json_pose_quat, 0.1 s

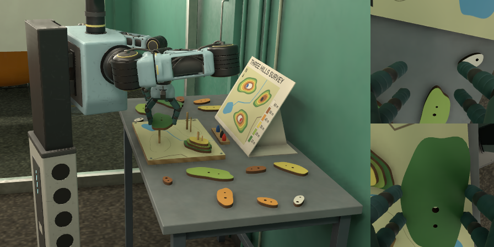R 278 -24 932, 0 -1 -100, -91 41 -1, 66, tips 19 -40 131, 19 43 131, -19 42 131, -19 -39 131. L 386 266 916, 0 -1 -100, -100 6 0, 56, tips 19 36 131, 19 -36 131, -19 -36 131, -19 35 131. Base. Camera -439 -1538 1521, 44 83 -34, 89 -46 3
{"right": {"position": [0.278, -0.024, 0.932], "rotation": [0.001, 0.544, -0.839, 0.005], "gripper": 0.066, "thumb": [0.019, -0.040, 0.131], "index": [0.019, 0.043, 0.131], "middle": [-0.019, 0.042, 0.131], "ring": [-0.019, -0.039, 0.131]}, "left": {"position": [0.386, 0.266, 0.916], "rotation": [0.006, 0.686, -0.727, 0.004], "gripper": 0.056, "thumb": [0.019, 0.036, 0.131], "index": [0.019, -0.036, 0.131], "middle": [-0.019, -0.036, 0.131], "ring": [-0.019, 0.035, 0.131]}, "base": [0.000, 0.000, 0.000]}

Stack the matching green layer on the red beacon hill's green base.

{"right": {"position": [0.273, -0.015, 0.931], "rotation": [0.001, 0.559, -0.829, -0.001], "gripper": 0.052, "thumb": [0.019, -0.010, 0.124], "index": [0.019, -0.004, 0.117], "middle": [-0.019, -0.004, 0.117], "ring": [-0.019, 0.003, 0.118]}, "left": {"position": [0.386, 0.348, 0.895], "rotation": [0.002, 0.644, -0.765, 0.000], "index": [0.019, -0.037, 0.131]}}
